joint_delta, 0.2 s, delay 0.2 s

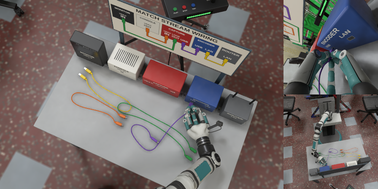R joints 30 68 72 99 68 64, 800 -155 51, 76 62 -20, -39 20 -90, 11, tips 0 -13 146, 11 -4 146, 8 11 146, -7 13 147, -14 -5 147. Torso joints 664. Base. Camera 387 -98 1403, 27 13 -95, 43 -90 0

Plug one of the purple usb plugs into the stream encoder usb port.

R501497507502501496497t500501500i499501499m500499500r500496499l503502499
